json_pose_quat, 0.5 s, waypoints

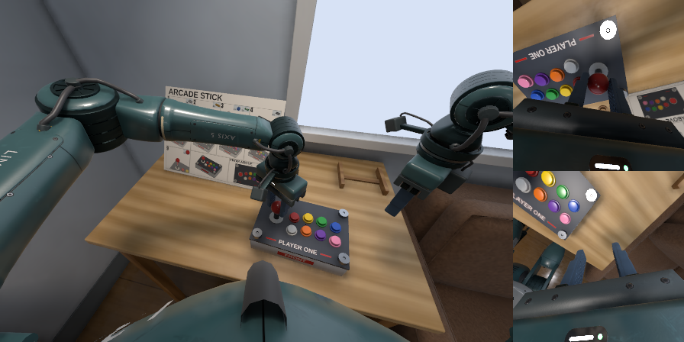R 355 -279 201, 1 0 -100, 64 -77 0, 45. L 405 -44 106, -1 -1 -100, 72 69 -1, 33. Base. Camera 112 2 513, 72 2 -69, 3 -100 0
{"right": {"position": [0.355, -0.279, 0.201], "rotation": [0.001, 0.941, 0.339, 0.002], "gripper": 0.045}, "left": {"position": [0.405, -0.044, 0.106], "rotation": [0.001, -0.393, -0.919, 0.006], "gripper": 0.033}, "base": [0.000, 0.000, 0.000]}

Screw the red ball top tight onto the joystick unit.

{"right": {"position": [0.356, -0.279, 0.201]}, "left": {"position": [0.405, -0.044, 0.107], "rotation": [-0.001, 0.069, -0.998, 0.001], "gripper": 0.044}}
